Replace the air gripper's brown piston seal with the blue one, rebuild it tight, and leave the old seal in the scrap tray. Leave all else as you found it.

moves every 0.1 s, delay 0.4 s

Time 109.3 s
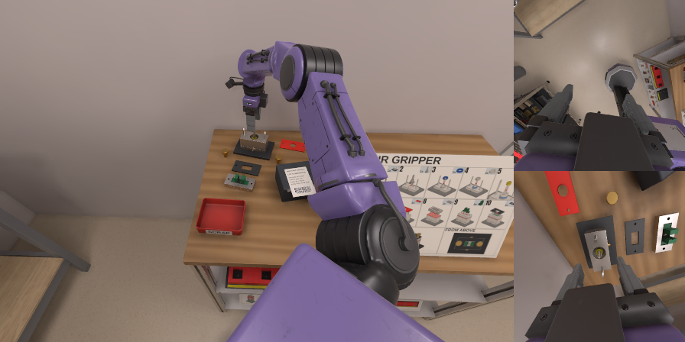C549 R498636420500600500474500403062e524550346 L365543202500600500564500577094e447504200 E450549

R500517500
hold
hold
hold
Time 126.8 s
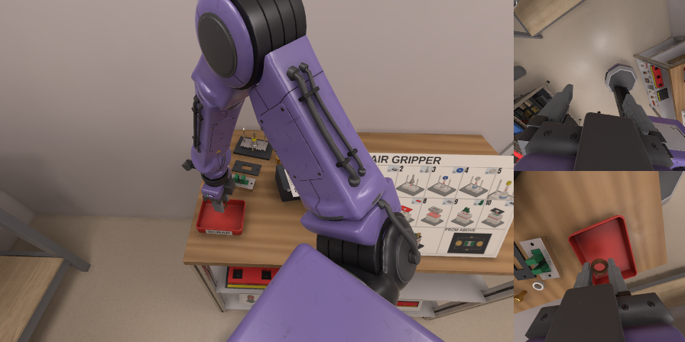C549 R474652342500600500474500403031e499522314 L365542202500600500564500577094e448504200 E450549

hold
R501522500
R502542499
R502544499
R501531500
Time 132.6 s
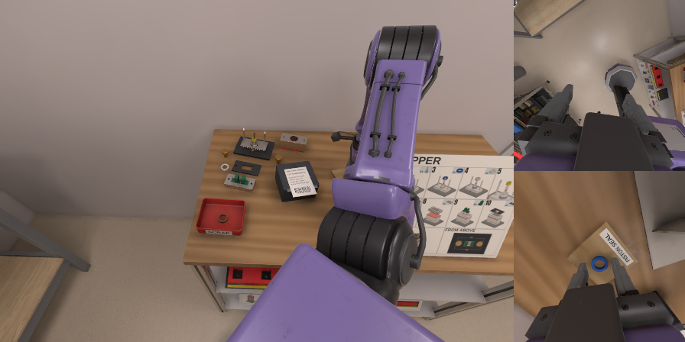C549 R585662383500600499474499403046e557541340 L365543202500600500564500577094e447504200 E450549

R500500500500500500476
hold
hold
hold
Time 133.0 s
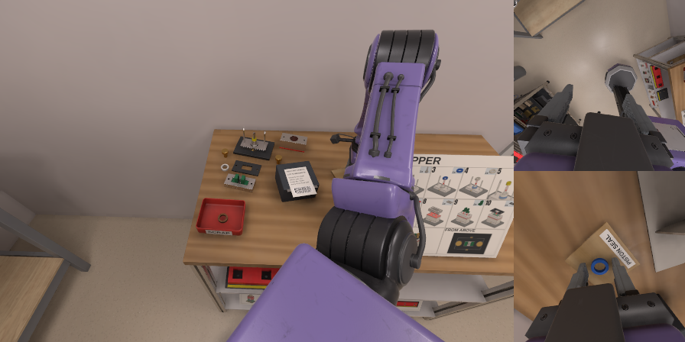C549 R585664383500600500474500403046e558542341 L365543202500600500564500577094e447504200 E450549

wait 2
R500493500
R499483500
R491468503
R481457508
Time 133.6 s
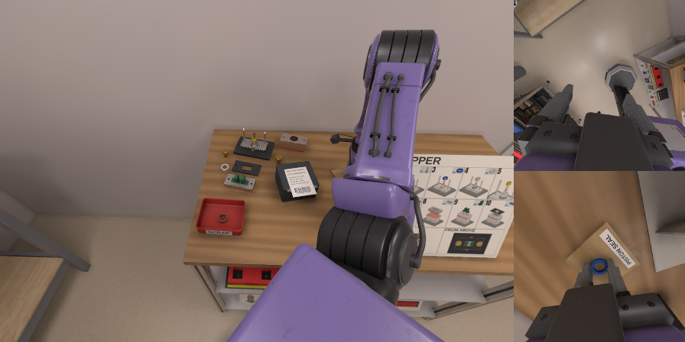C549 R585664383500600500474500403030e557542341 L365543202500600500564500577094e447504200 E450549

R465458514
R452466520
R442477524
R438484527
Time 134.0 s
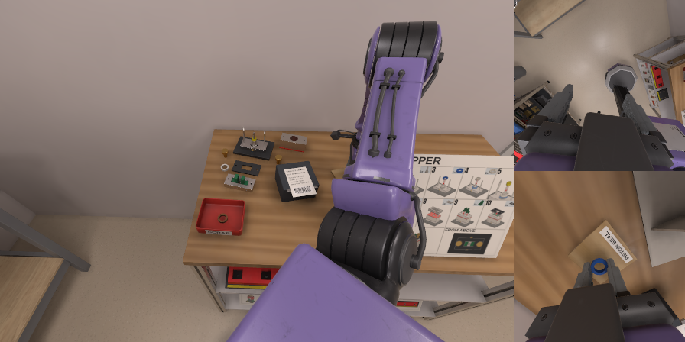C549 R584658383500600500474500403030e556539339 L365543202500600500564500577094e447504200 E450549

R436487528
R435488527
R434488527
R434489527500500501490
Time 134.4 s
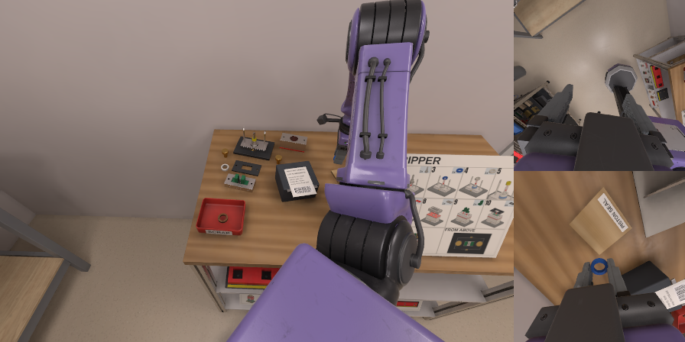C549 R570648390500600500474500403030e546532338 L365543202500600500564500577094e448504200 E450549

R434489527
R434489528
R435489527
R435489527
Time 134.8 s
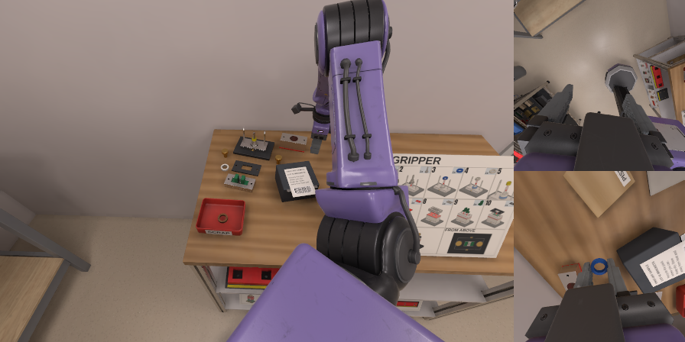C549 R550644398501600499474500403030e534532338 L365543202500600500564500577094e447504200 E450549

R435489527
R435489527
R435492528
R437496526
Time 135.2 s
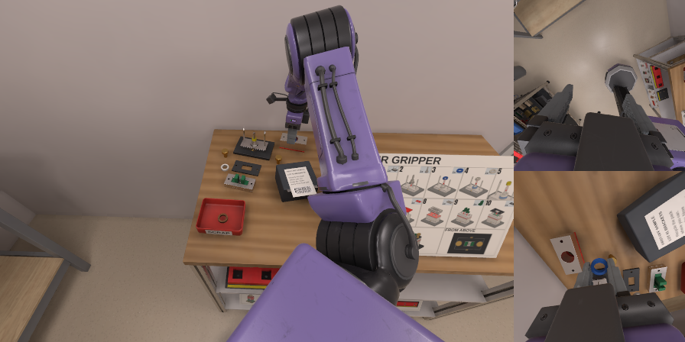C549 R530640407500600499474499403030e524536339 L365543202500600500564500577094e447504200 E450549

R449504521
R465510514
R481510508
hold
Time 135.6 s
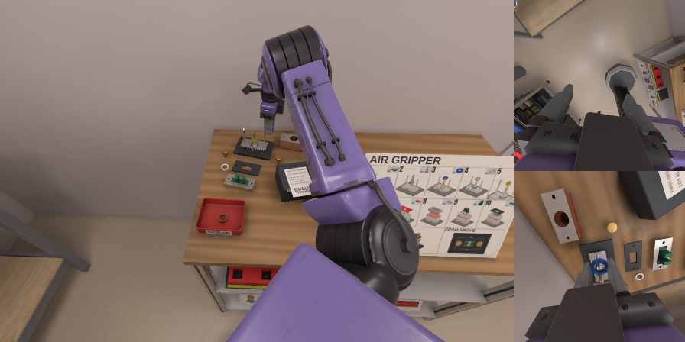C549 R510637415500600499474499403030e516543341 L365543202500600500564500577094e448504200 E450549

hold
hold
hold
hold
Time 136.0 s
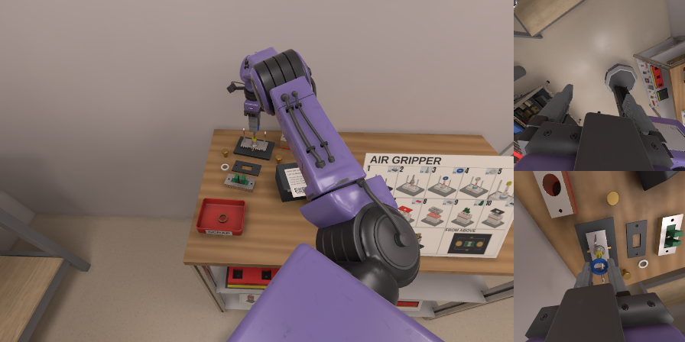C549 R499640420500600499474499403030e512552343 L365543202500600500564500577094e448504200 E450549

hold
R500509500
R500518500
R500526500
R500530500
R500530500
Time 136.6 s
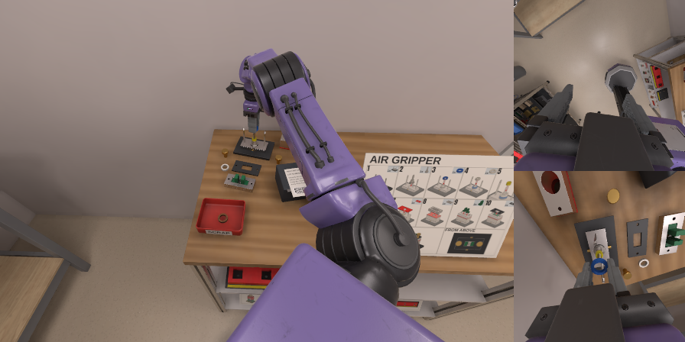C549 R498640420500600499474499403030e511553344 L365543202500600500564500577094e448504200 E450549

R500529500501500500500
R500528500
R500525500
R500518500
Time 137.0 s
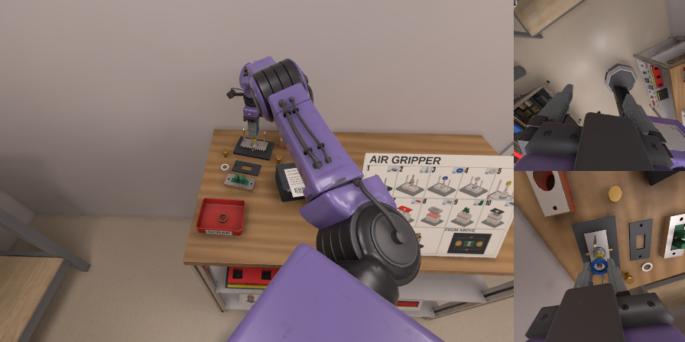C549 R498646420500600499474499403030e511558345 L365543202500600500564500577094e447504200 E450549

hold
hold
R500501500
hold
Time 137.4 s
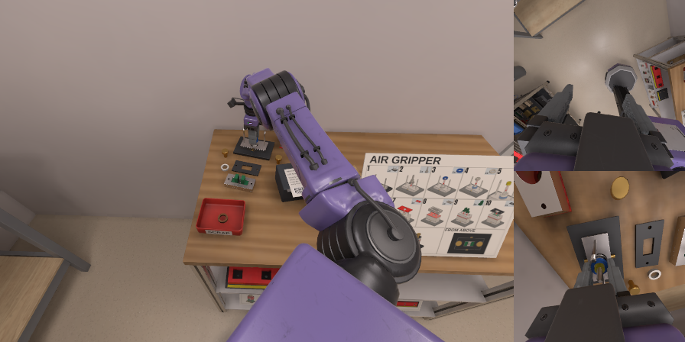C549 R498655420500600500474500403030e511564346 L365543202500600500564500577094e447504200 E450549

hold
R500501500500500500516
hold
hold
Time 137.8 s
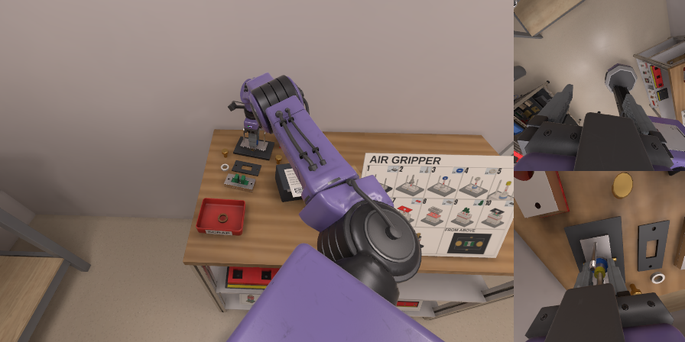C549 R498658420500600500474500403030e511565346 L365543202500600500564500577094e447504200 E450549

hold
R500498500
R500493500
R500484500
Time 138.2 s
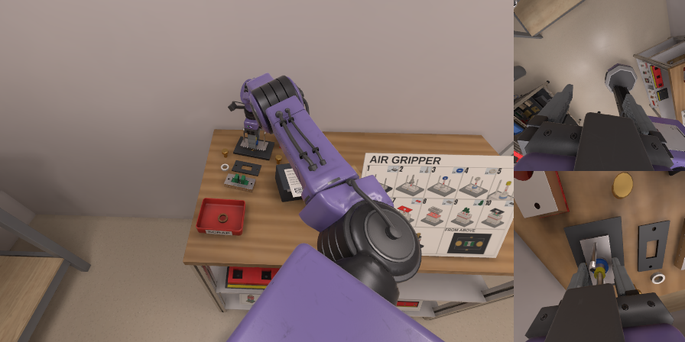C549 R498658420500600500474500403046e511565346 L365543202500600500564500577094e447504200 E450549

R500466500
R498450498
R490444490
R481451480
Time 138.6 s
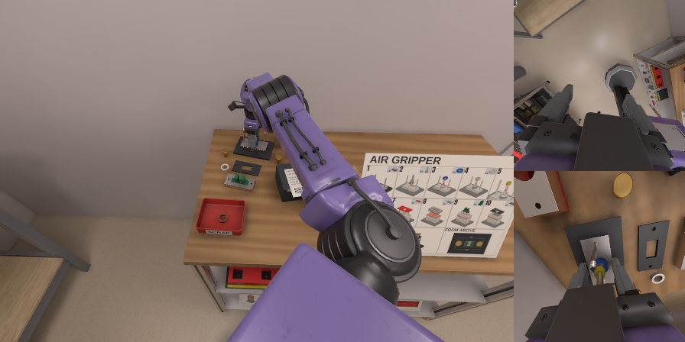C549 R498657420500600500474500403046e511565346 L365543202500600500564500577094e447504200 E450549

R469475469
R461500462
R456520457499500499500
R454531456
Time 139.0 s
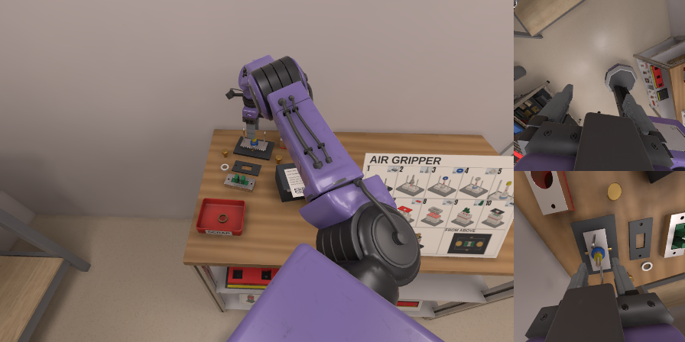C549 R496643419499600500474500403046e510555344 L365543202500600500564500577094e447504200 E450549

R455537456
R458540458
R468537467
R478532478
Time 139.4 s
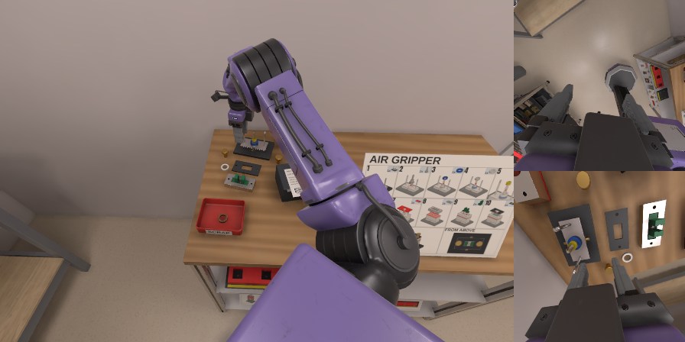C549 R485642408500600500474500403046e504546337 L365543202500600500564500577094e447504200 E450549

R489521489
R495512495
hold
hold
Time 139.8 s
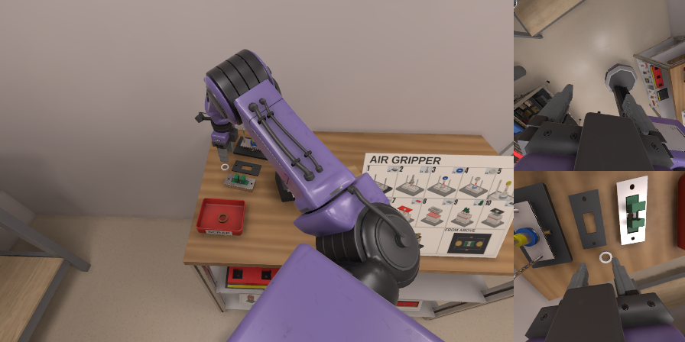C549 R473654396501600500474500403046e495548332 L365543202500600500564500577094e448504200 E450549

hold
hold
hold
hold
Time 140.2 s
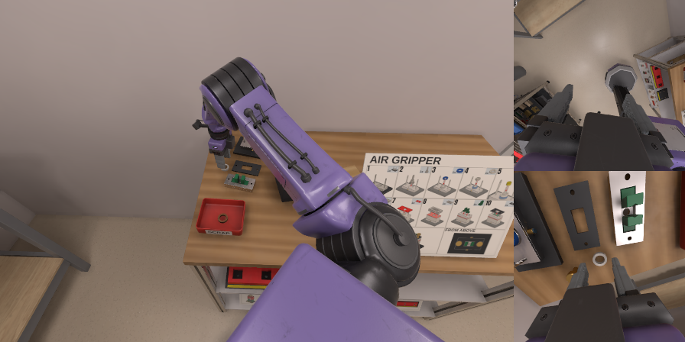C549 R470658394500600500474500403046e492551332 L365543202500600500564500577094e447504200 E450549

R500512500
R500522500
R500526500
R499521501
R500513500
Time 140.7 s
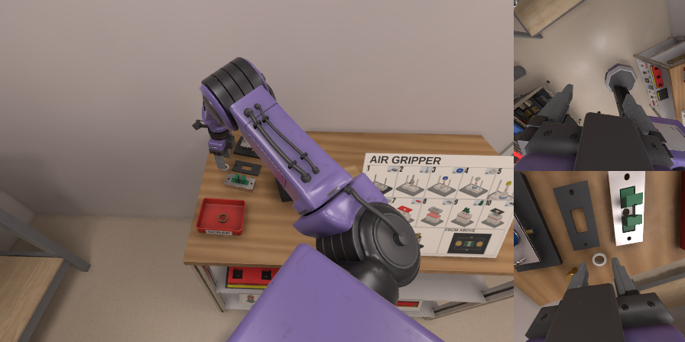C549 R471658394500600500474500403046e492551332 L365543202500600500564500577094e447504200 E450549

hold
hold
hold
R500500500500500500475
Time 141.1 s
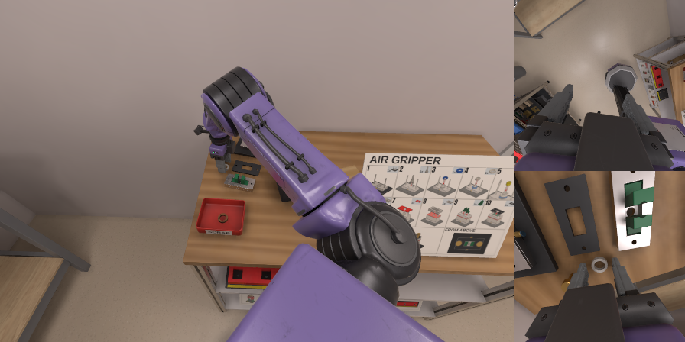C549 R470665394500600500474500403046e492556333 L365543202500600500564500577094e447504200 E450549

hold
hold
hold
hold
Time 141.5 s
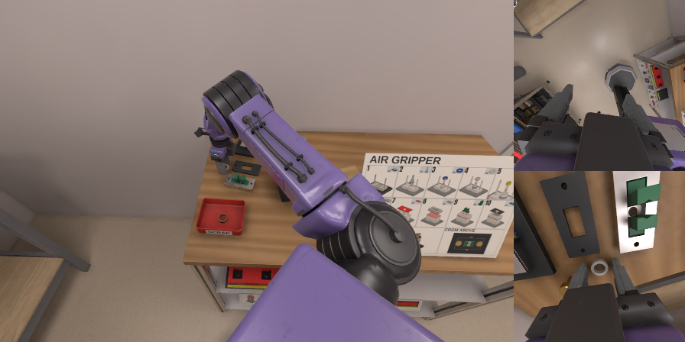C549 R470666394500600500474500403046e492557334 L365543202500600500564500577094e447504200 E450549

hold
R500493500
R501484501
R506466505
R513453512
R525448522
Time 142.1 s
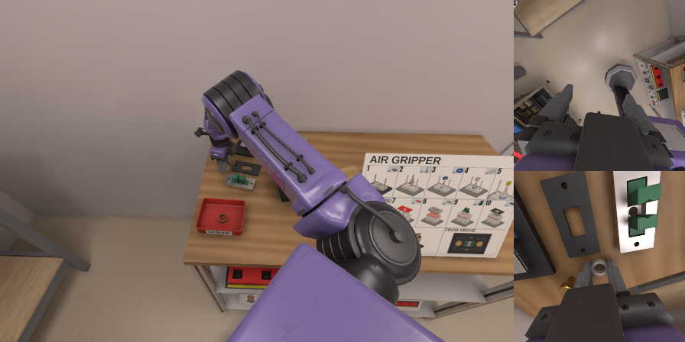C549 R470666394500600500474500403029e492557333 L365543202500600500564500577094e447504200 E450549

R535453532
R543460539
R547466544
R549470546
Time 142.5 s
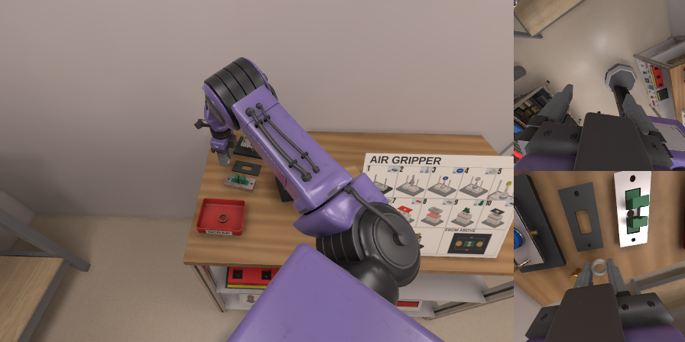C549 R473656396500600500474500403029e493551333 L365543202500600500564500577094e448504200 E450549

R549475545
R541487537
R530498527
R517504515
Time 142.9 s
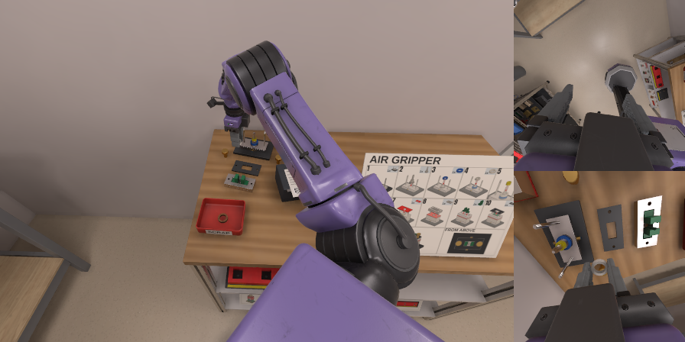C549 R485643408500600500474500403029e501547336 L365543202500600500564500577094e447504200 E450549

hold
hold
hold
hold
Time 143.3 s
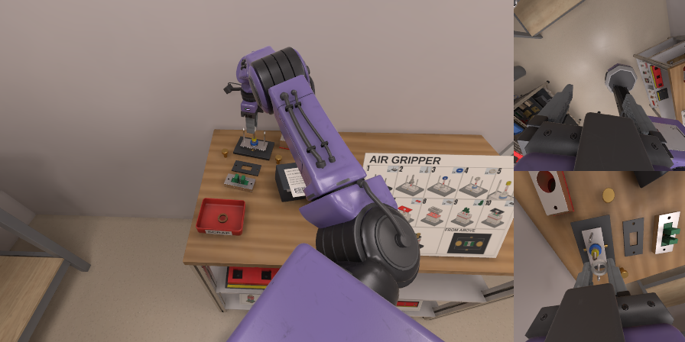C549 R497639419500600499474499403029e510551343 L365543202500600500564500577094e447504200 E450549

hold
hold
hold
R500500500
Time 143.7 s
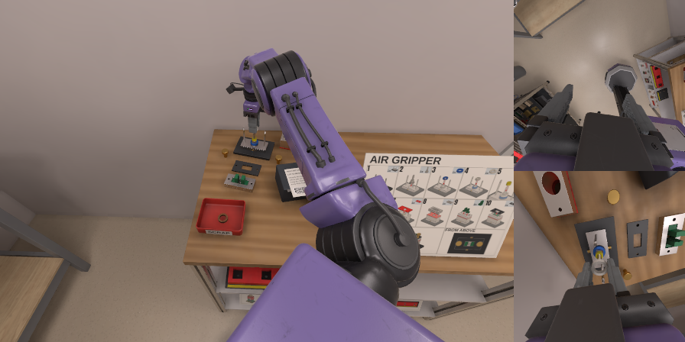C549 R498640420500600500474500403029e512553344 L365543202500600500564500577094e448504200 E450549

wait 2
R500509500
R500518500
R500526500
R500529500
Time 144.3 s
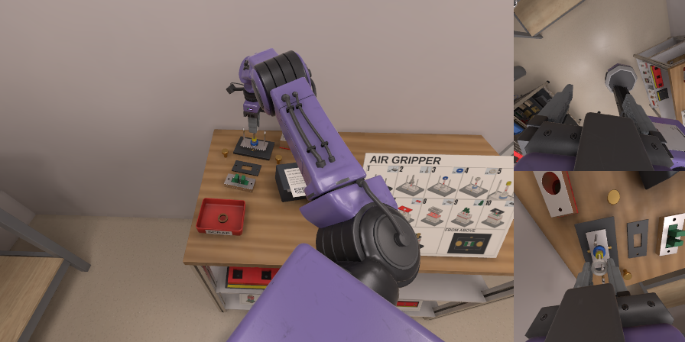C549 R498640420500600500474500403029e512553344 L365543202500600500564500577094e447504200 E450549

R500527500
R500525500
R501523500
R500520500
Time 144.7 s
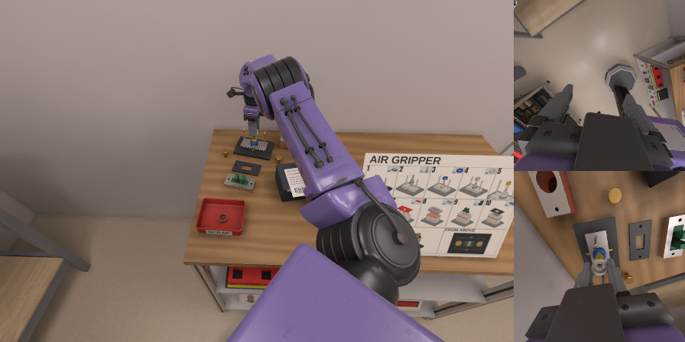C549 R498645420501600500474500403029e511556344 L365543202500600500564500577094e447504200 E450549

R500515500
hold
hold
hold
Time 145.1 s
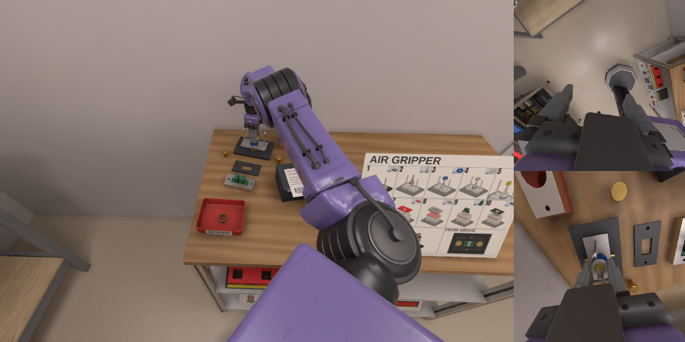C549 R499653420501600499474500403029e511561346 L365543202500600500564500577094e447504200 E450549

hold
hold
R500501500500500500515
hold
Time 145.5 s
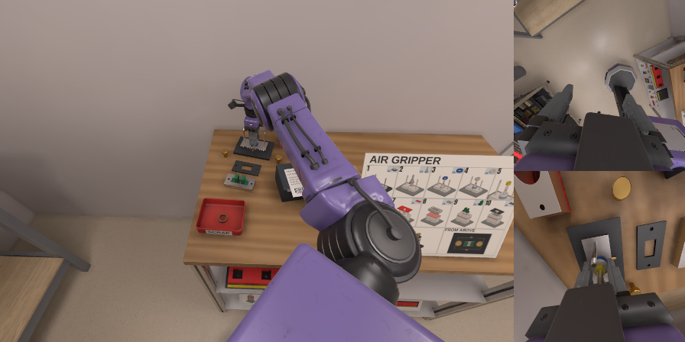C549 R498656420500600500474500403029e511564346 L365543202500600500564500577094e447504200 E450549

hold
hold
R500498499
R500492499
R502485499
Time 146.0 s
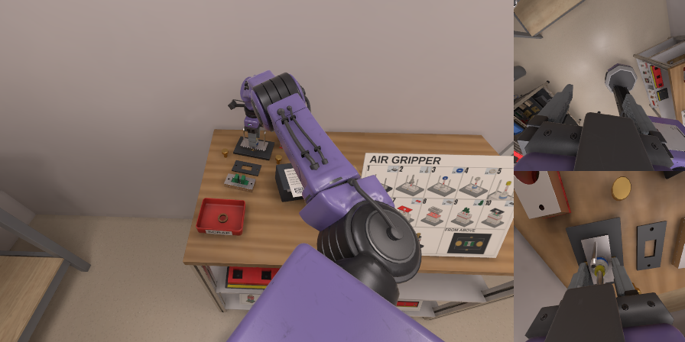C549 R498656420500600500474500403044e511564346 L365543202500600500564500577094e447504200 E450549

R514477495
R529474490500500500517
R545481486
R556491485
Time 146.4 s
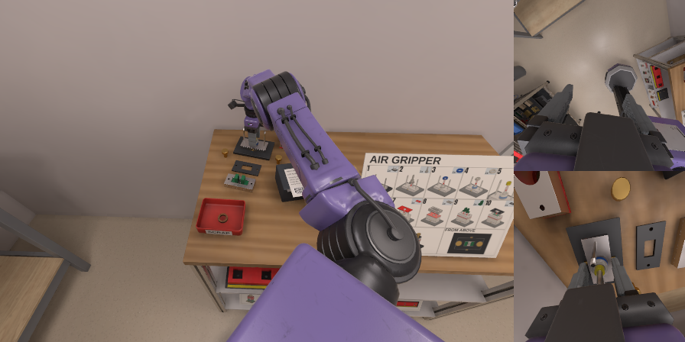C549 R499655420500600500474500403044e511563346 L365543202500600500564500577094e447504200 E450549

R562501492
R564507502
R562509515
R559509524
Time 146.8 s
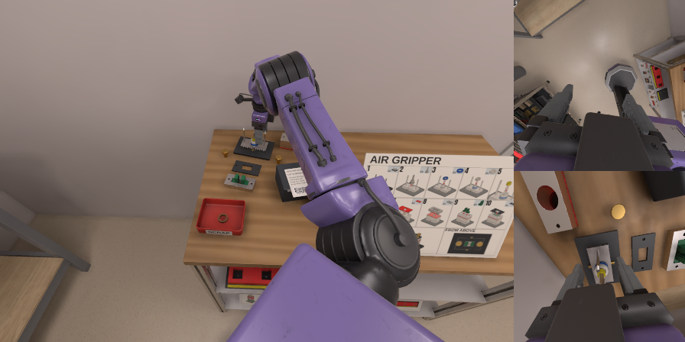C549 R507648417500600500474500403061e514553344 L365543202500600500564500577094e448504200 E450549

R549507524
R537505520
R523503513
hold
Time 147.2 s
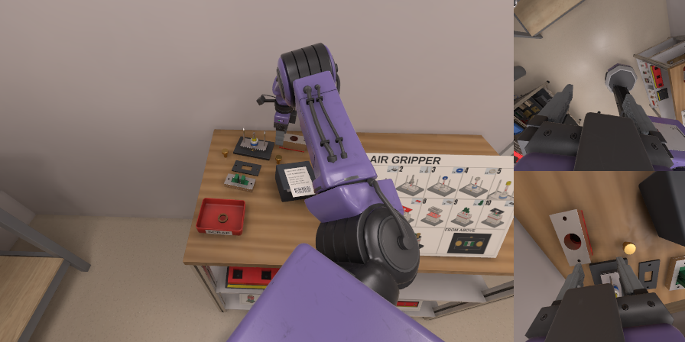C549 R526650418500600500474500403061e522550346 L365543202500600500564500577094e447504200 E450549

hold
hold
hold
hold
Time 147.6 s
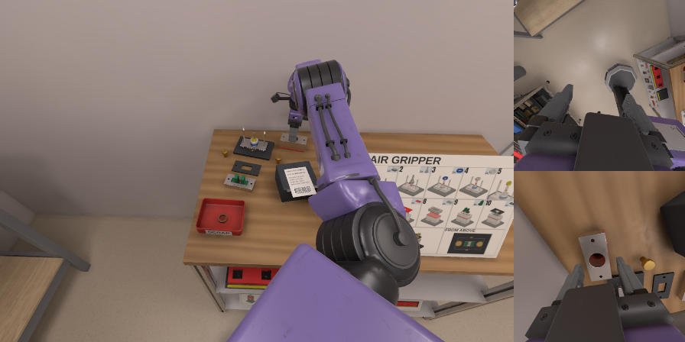C549 R538652424500600500474500403061e530559349 L365543202500600500564500577094e447504200 E450549

hold
R500516500
R499531500
R500535500
R500528501
hold
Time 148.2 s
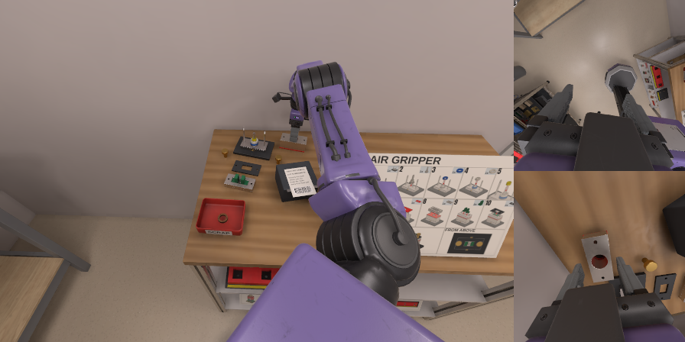C549 R538652425500600500474500403061e531560350 L365543202500600500564500577094e447504200 E450549

hold
R500502499
hold
hold
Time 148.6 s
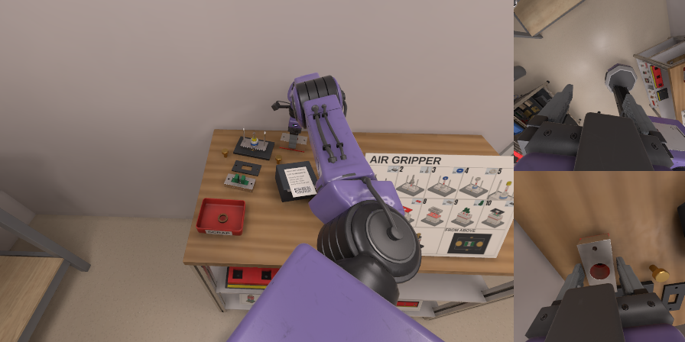C549 R538661425500600500474500403061e531567350 L365543202500600500564500577094e447503199 E450549

R500500500500500501476
hold
hold
hold
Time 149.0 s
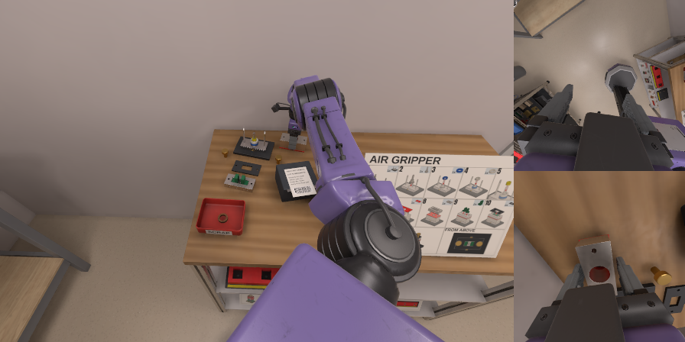C549 R538662425500600500474500403061e531568351 L365543202500600500564500577094e447504200 E450549

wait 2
R500493500
R500483500
R500464501
R498447499
R492435497
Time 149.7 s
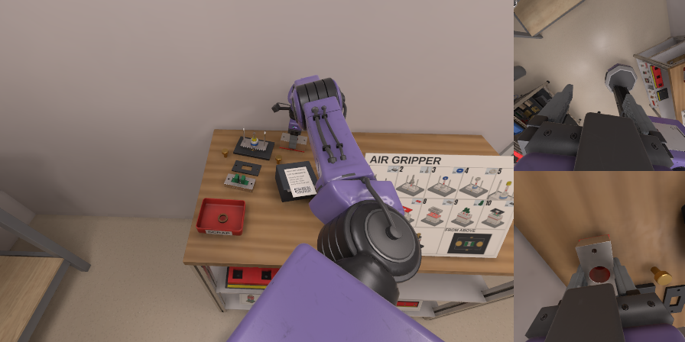C549 R538663425500600500474500403047e532568351 L365543202500600500564500577094e447504200 E450549

R483434493
R467445488
R453459484
R442473481
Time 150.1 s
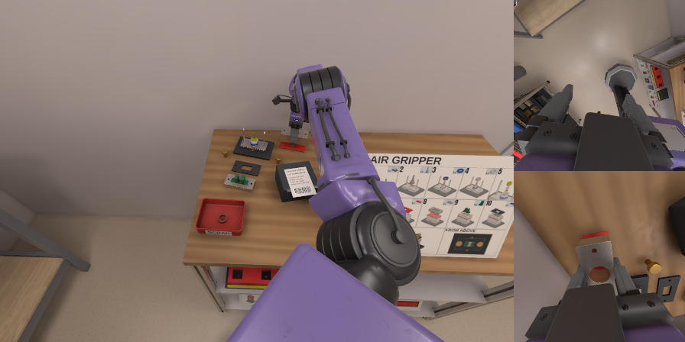C549 R538653425499600500474500403047e532562350 L365542202500600500564500577094e447503199 E450549

R436481479
R433486478
R433488477
R433489477
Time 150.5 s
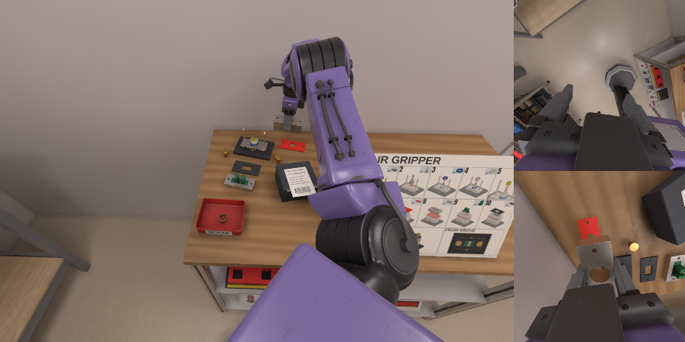C549 R528637422499600500474500403047e527548346 L365543202500600500564500577094e447504200 E450549

R435489478
R445491481
R458493485
R475495490
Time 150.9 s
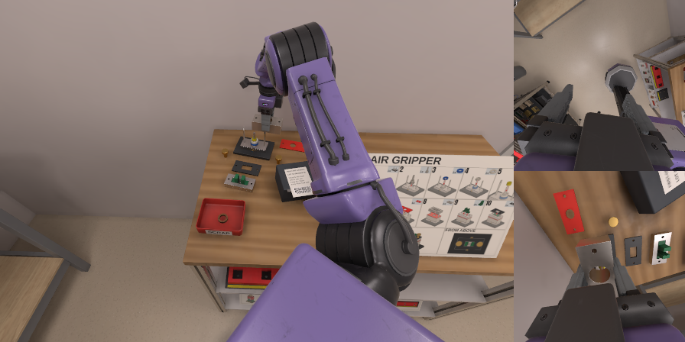C549 R508633415500600500474500403047e517541340 L365543202500600500564500577094e448503200 E450549

R487497495
hold
R499498499
hold
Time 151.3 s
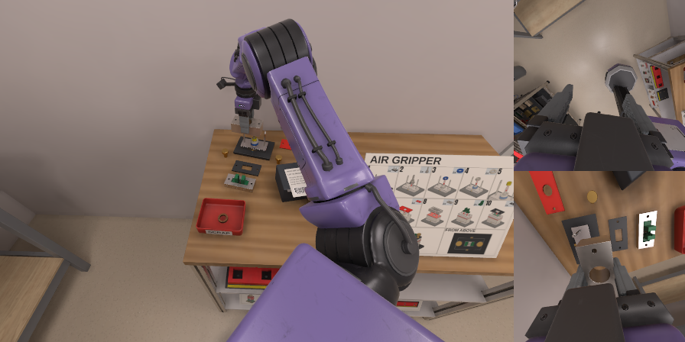C549 R491630410500600500474500403047e509539336 L365543202500600500564500577094e448503200 E450549

hold
hold
hold
hold
hold
